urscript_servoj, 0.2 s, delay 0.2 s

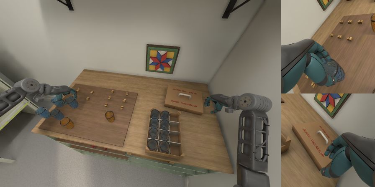R joints 40 19 -4 83 33 -87 -19, 665 -299 1035, 0 0 -100, 92 40 0, 34, tips 15 22 124, 23 71 125, 6 71 125, -10 41 67. L joints 45 82 -52 78 109 -53 -42, 530 572 1009, -1 1 -100, -89 45 1, 46, tips 15 -15 125, 24 -76 125, 6 -76 125, -10 -41 57. Torso joints 414. Base. Camera 235 19 1574, 62 16 -77, 24 -97 0
servoj([0.6951, 0.3357, -0.0720, 1.4415, 0.5842, -1.5113, -0.3277]) # right
rq_move(165) # right
set_thumb([0.015, 0.022, 0.124]) # right
set_index([0.023, 0.071, 0.125]) # right
set_middle([0.006, 0.071, 0.125]) # right
set_ring([-0.010, 0.041, 0.067]) # right
servoj([0.7879, 1.4314, -0.9009, 1.3622, 1.9029, -0.9300, -0.7297]) # left
rq_move(132) # left
set_thumb([0.015, -0.015, 0.125]) # left
set_index([0.024, -0.076, 0.125]) # left
set_middle([0.006, -0.076, 0.125]) # left
set_ring([-0.010, -0.041, 0.057]) # left
set_torso([0.414])
set_base([0.000, 0.000, 0.0000])

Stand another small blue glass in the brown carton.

servoj([0.7670, 1.5152, -0.9024, 1.7433, 1.7131, -0.8347, -0.3443]) # left
rq_move(171) # left
set_thumb([0.016, -0.029, 0.123]) # left
set_index([0.023, -0.068, 0.124]) # left
set_middle([0.006, -0.068, 0.123]) # left
